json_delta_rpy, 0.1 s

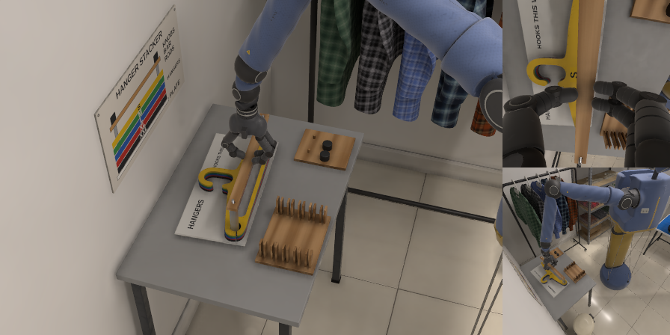R 185 -963 921, 0 1 -100, -58 81 0, 22, tips 0 -24 159, 15 20 160, -15 20 160. Base. Camera 1211 302 2504, -45 -55 -71, -75 66 -3

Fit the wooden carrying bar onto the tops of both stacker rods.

{"arm": {"grip": 0.05, "thumb": {"thumb_x": 0.0, "thumb_y": -3.9, "thumb_z": 4.1}, "index": {"index_x": 0.0, "index_y": 1.9, "index_z": 2.0}, "middle": {"middle_x": 0.0, "middle_y": 2.9, "middle_z": 2.2}}}
